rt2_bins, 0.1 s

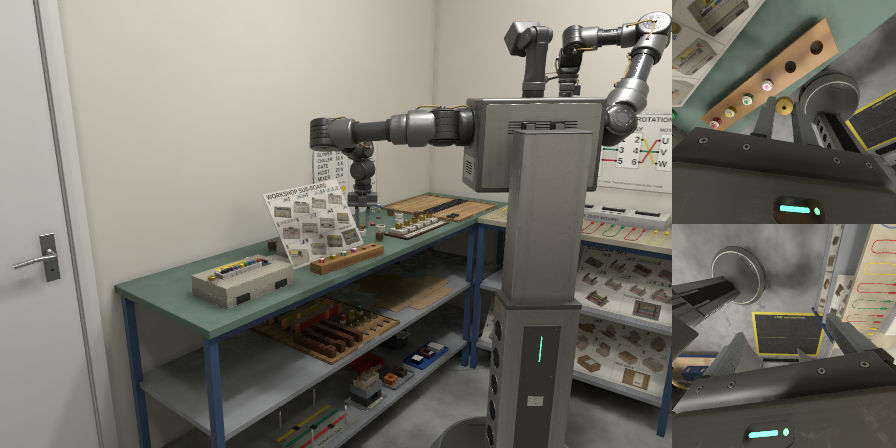R 419 -259 532, 0 0 -100, 90 -44 0, 110. L 360 489 143, 0 0 -100, -7 -100 0, 24. Base. Camera -1510 580 635, 97 0 -25, 0 -100 -1

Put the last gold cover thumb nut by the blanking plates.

0 128 128 128 128 128 128 0 114 137 128 128 128 159 255 128 128 128
